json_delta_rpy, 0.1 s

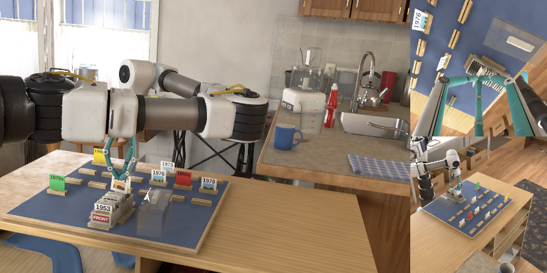R 297 -465 113, 8 8 -99, -70 72 0, 0, tips 0 -8 198, 4 3 199, -4 3 199. Base. Camera -772 -22 561, 80 -54 -27, -54 -84 8

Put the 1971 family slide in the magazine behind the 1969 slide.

{"arm": {"position": {"x": -0.1, "y": -0.4, "z": -0.3}, "grip": 0.05}}
